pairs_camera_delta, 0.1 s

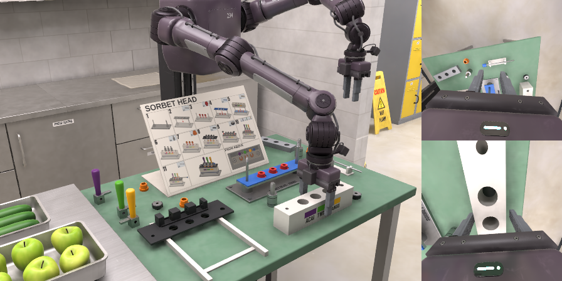R 291 177 1114, 2 93 36, 57 28 -77, 78. L 474 -150 1355, 3 93 35, 34 33 -88, 36. Base. Camera 604, -2 -93 -36

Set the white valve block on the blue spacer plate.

R: position x=+1 y=+3 z=+1 rotation rx=-0.1 ry=+0.0 rz=-0.2 | L: position x=-1 y=+0 z=+0 rotation rx=+0.0 ry=+0.0 rz=-0.1 | base forward=+0 left=+0 turn_left=+0.0
